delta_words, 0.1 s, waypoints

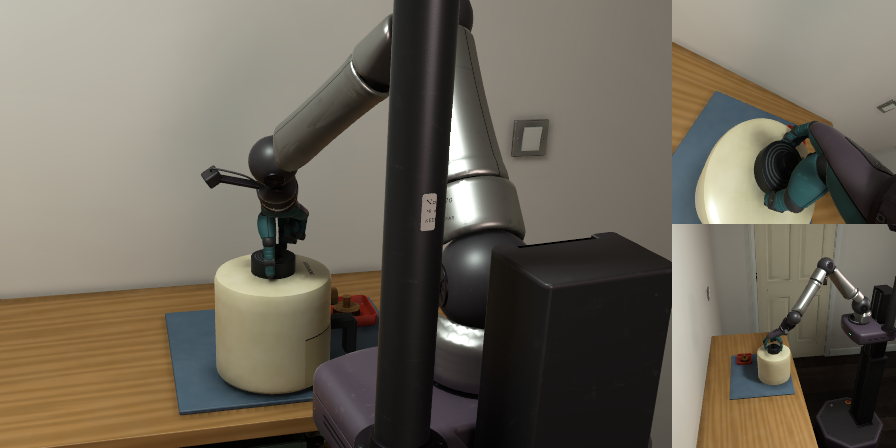R -92 559 1385, -1 100 0, 8 0 100, 69, tips 14 4 124, 24 88 126, 6 88 125, -10 43 56, -22 42 51. Base. Camera 778, 1 33 94, 100 -3 0

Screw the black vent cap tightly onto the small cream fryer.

R left 2 down 2 near 1 cw 34 tipright 1 close 14t501527498i499486500m500487498r500500500l500500500 B500499500
